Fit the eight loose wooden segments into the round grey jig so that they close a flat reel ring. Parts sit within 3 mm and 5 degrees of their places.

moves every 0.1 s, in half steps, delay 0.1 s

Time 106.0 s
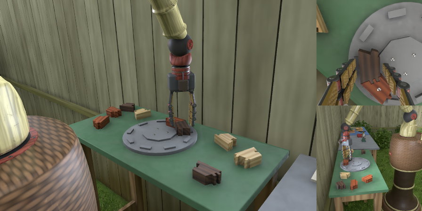C520 R521590462500600499401500490061e478441409

R554458459500488500500
R579474445500482500500
R595486435500478500500
R601500430500476500500
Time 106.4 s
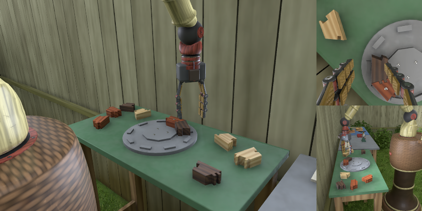C520 R531582455500600500402500482068e481436402

R600506431499476499500
R584516441499480499500
R566522454499486499500
R537524472
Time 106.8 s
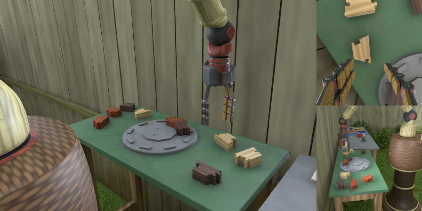C520 R549583443500600500405500468068e492440395

R518520487
R502512496
R499502499501498499500
R497496500
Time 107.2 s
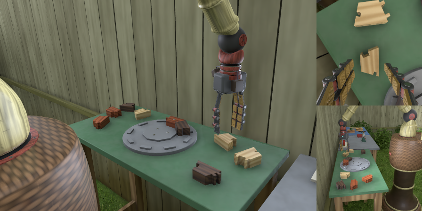C520 R557588438499600500407499464068e497445394

hold
R497500500
R499510501
R496522501
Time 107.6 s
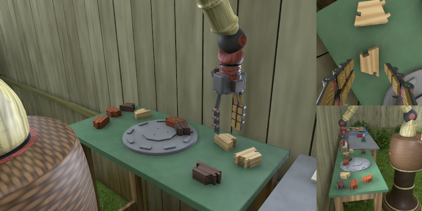C520 R557588438500600500407500463068e497444394

R496536501
R496542498500500500474
R497532497
R499516499
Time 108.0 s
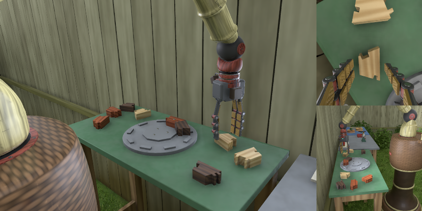C520 R556594439500600500407500463068e498449396

hold
hold
R499496499
R499498499500500500476
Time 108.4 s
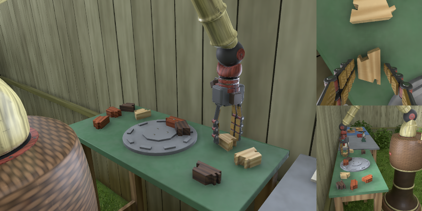C520 R556598438500600500407500463065e499451396

hold
hold
hold
hold
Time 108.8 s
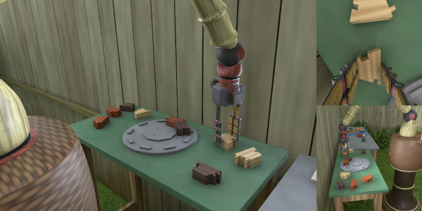C520 R556598438500600500407500463046e499451396

hold
hold
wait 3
R497496500
hold
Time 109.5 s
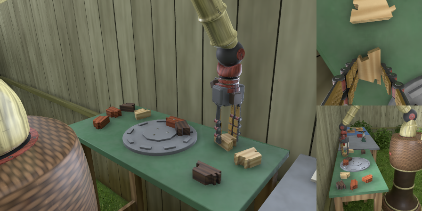C520 R556598438500600500407500463046e499451396

hold
hold
R499484499
R499468499500498500500
R496444501500494500500
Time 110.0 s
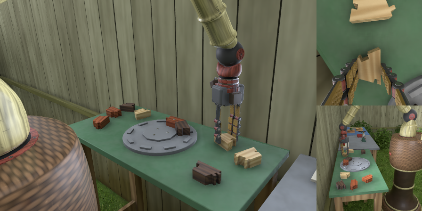C520 R556597439500600500407500463046e499450396

R489430499500484500500
R479432503500458500500
R464448505499430501500
R454468506499416501500
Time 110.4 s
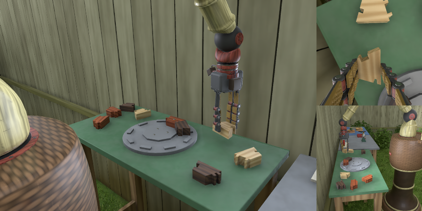C520 R554585439500600501413501450046e494442394

R451478509500414500500
R449486509500414500500
R446490509500412500500
R444494507500412500500
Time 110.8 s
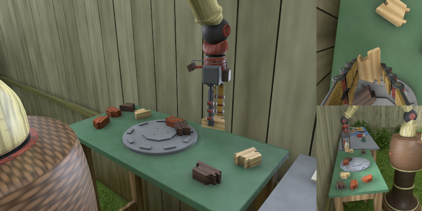C520 R545581441500600500457500410046e488436394

R446496509501414501500
R447498507500414503500
R449498509499412501500
R447500507500412500500
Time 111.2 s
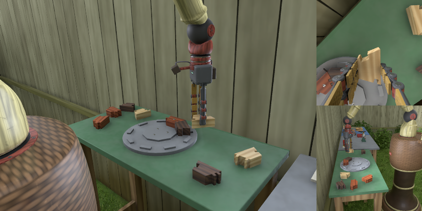C520 R535580443500600500510500400046e482433395

R447502507500414500500
R444506507501420501500
R446510509501430501500
R459516505500456500500
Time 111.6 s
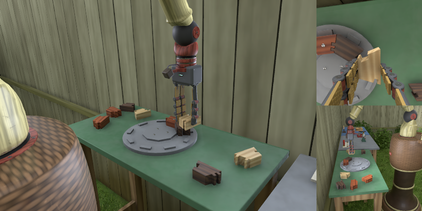C520 R523582445500600500571500429046e477431397

R473518500
R489512499
hold
R500496497501500501500
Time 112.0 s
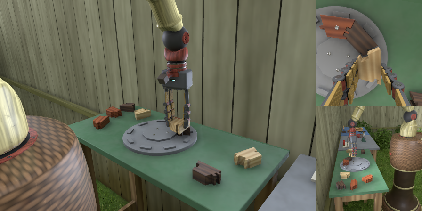C520 R516586446500600499583499444046e475432399

hold
hold
hold
hold
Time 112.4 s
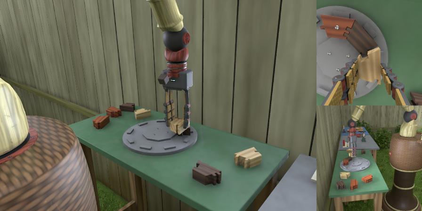C520 R516586446500600500583500444046e475432399

R501496499
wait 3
R500500494
R502504493500502500500
R500506494
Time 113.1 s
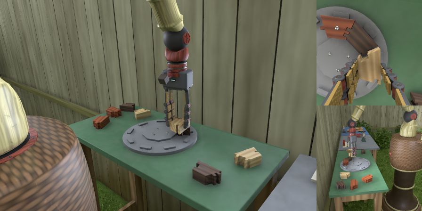C520 R517586447500600500583500444046e475432399

R500506497
R500508497
R500510497
R500514497
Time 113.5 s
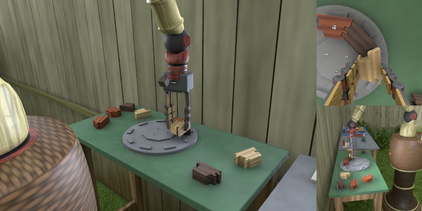C520 R517588446500600500583500444046e476433400

R501518499
R500520500
R500516500
R499512499
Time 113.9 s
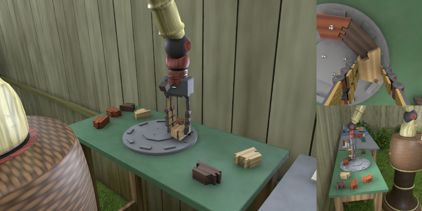C520 R517592447500600500583500444046e477436402

R500510497
R500508497
R500506497
hold
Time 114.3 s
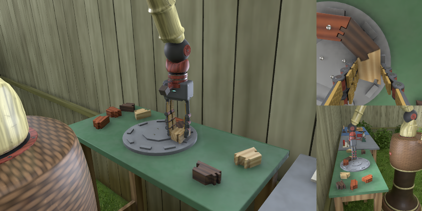C520 R517595447500600500583500444046e478438403

hold
R500498497501500499512
hold
hold
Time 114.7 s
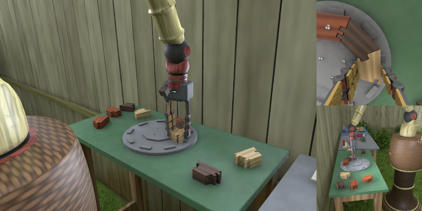C520 R517595447500600500583500444046e478439403

hold
R500498497
R500496497
hold
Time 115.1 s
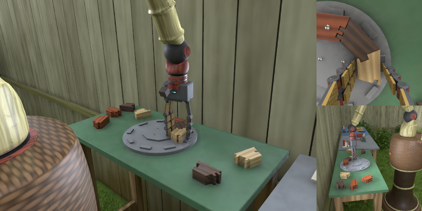C520 R517595447500600500583500444058e478439403

hold
R500484497500500500510
R499470499
R496450504500498500500
R487440512500496500500
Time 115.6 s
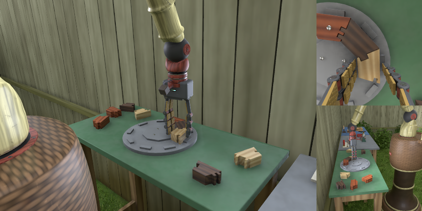C520 R517593447500600500583500444058e477437402

R466444536500486500500
R440458559499474501500
R422476581499462501500
R413490592500452500500
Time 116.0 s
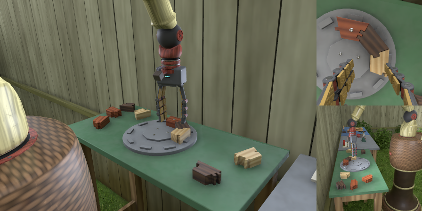C520 R510583454500600500588500452068e470431402

R406498593501448501500
R407496594501448501500
R408496592501448501500
R409496593501448501500
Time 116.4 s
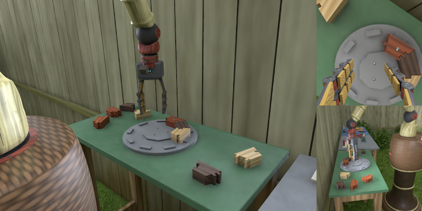C520 R492582473501600499599499485068e460433412

R409498593501448501500
R409498596501446501500
R409498596501446501500
R407498594503448503500
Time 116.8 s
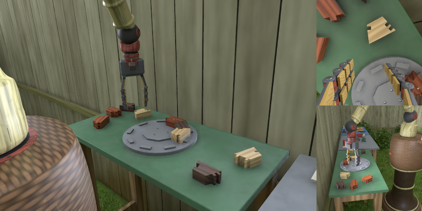C520 R473582493501600499597500522068e449439422

R409498593503450503500
R412502590503452500500
R421512580503462500500
R436524563501474501500
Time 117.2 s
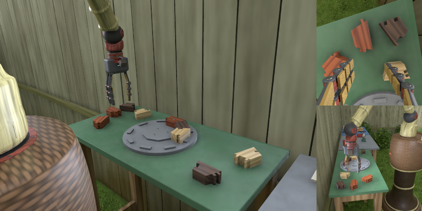C520 R454582513501600499583500556068e439447432

R463528536
R485522516
R497510500
R499500496503500500500
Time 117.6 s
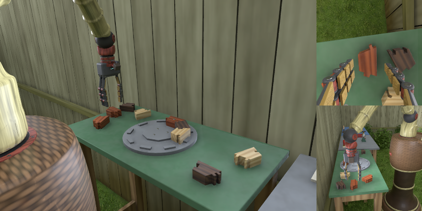C520 R445587523500600499576501565068e435456438

hold
hold
R500510494
R500524492
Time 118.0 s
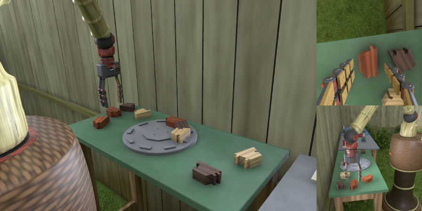C520 R444588523500600500576500565068e434456438

R499536490
R499536493501500501474
R499528496
R502516496
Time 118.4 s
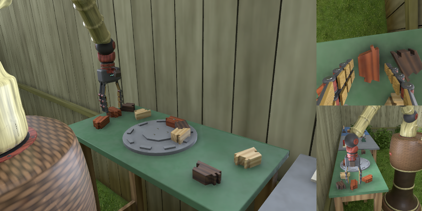C520 R444595522500600500576500565068e435460439

R500504497
hold
R499496496500500500483
hold
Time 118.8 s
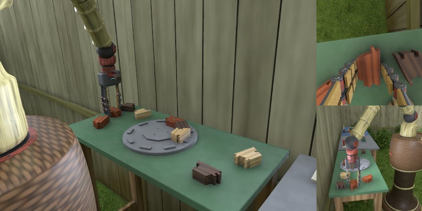C520 R444598522500600500576500565047e435462440

hold
R500496497
hold
hold
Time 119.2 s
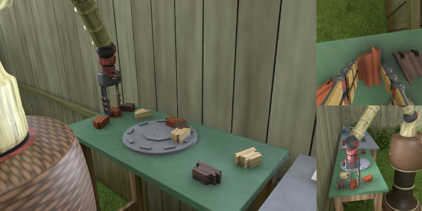C520 R444598522500600500576500565046e435462440

R500484497
R500468497
R503442494
R506424486500504500500
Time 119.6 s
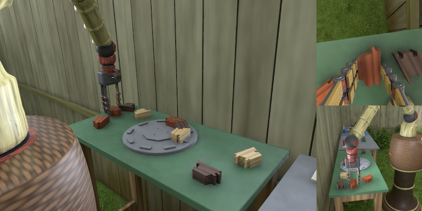C520 R444597522500600500576500565046e435460439

R522422467500518500500
R540438443499534499500
R561464415499556499500
R572482400500572500500
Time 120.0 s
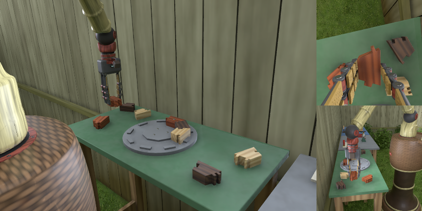C520 R447583518500600500581500559046e437448433

R578494389499582501500
R578494389499582501500
R578494389497582500500
R578496389499582499500
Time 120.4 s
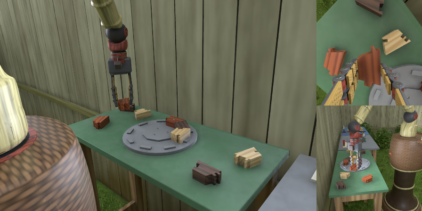C520 R464580495499600501600501504046e445437422

R579496388499584499500
R579496388499584499500
R579496388497582500500
R578496389497582500500
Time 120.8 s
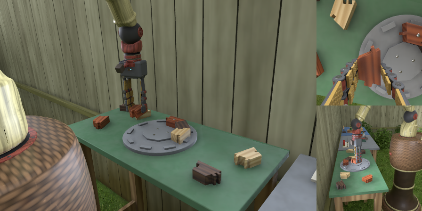C520 R480580472500600501585501447046e454430410

R578498389497582500500
R576500393499578499500
R567506404499556499500
R555514421499534499500
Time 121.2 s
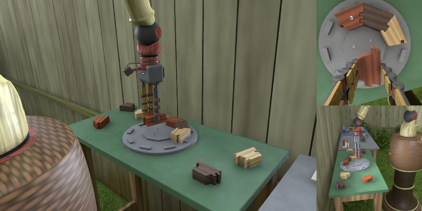C520 R494580453499600500548501413046e463426399

R535520449499516499500
R518520473
R506512489
R503502497
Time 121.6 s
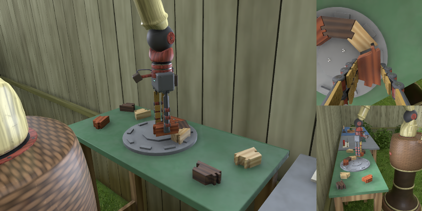C520 R504585438499600500527500404046e469427395

hold
hold
R499500499
R500504500
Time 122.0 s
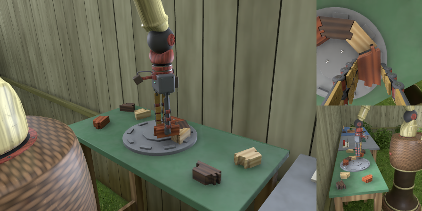C520 R505585438500600500527500404046e469427395

R500506500
R500506497
R499508496
R499512496
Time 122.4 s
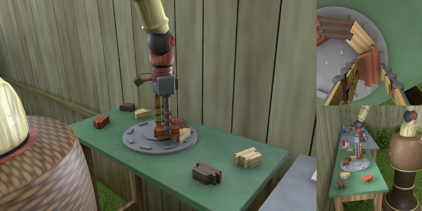C520 R505587439500600500527500404046e470429396

R501516499
R503518500
R503516500
R501516499
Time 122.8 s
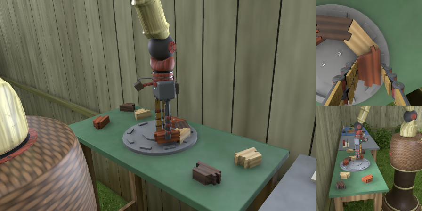C520 R505591439500600500528500404046e471431398

R500514497
R499510496
R499506499
R499504499
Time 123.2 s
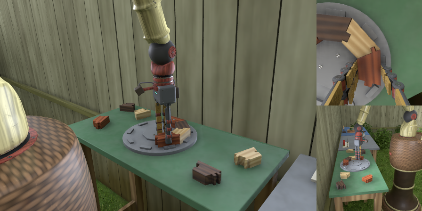C520 R505595439500600500528500404046e472434399

R500502497
hold
hold
hold
hold
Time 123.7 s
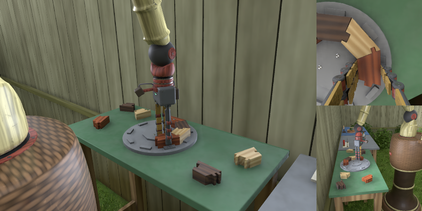C520 R505595439500600500528500404046e473434400

R499498496
hold
hold
R500498497500500500512
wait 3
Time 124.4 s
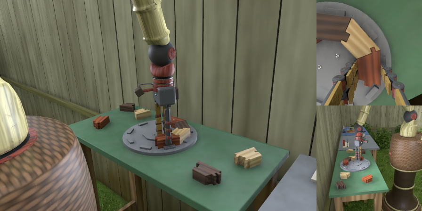C520 R505595439500600500528500404046e472434400

R500498497
hold
hold
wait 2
R500484497500500500510
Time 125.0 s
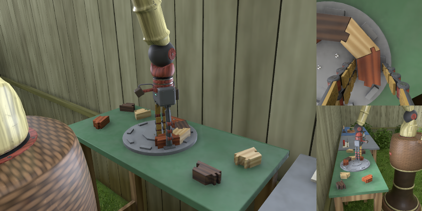C520 R505596439500600500528500404058e473434400

R500468497
R503448492500504500500
R510436478500510500500
R527442449500534500500
